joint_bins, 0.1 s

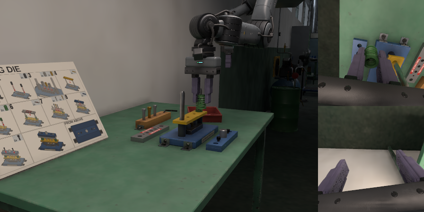R joints 48 73 -84 133 -71 -32 144, 245 -306 1067, 0 0 -100, 0 100 0, 94. L joints 11 18 71 76 -38 -97 -136, 262 693 1016, 0 1 -100, 98 -21 0, 26. Torso joints 677. Base. Camera 139 1605 1160, 27 -95 -18, -96 -27 0

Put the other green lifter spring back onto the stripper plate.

128 128 128 128 128 128 128 255 133 123 125 138 128 119 131 0 128 128 128 128
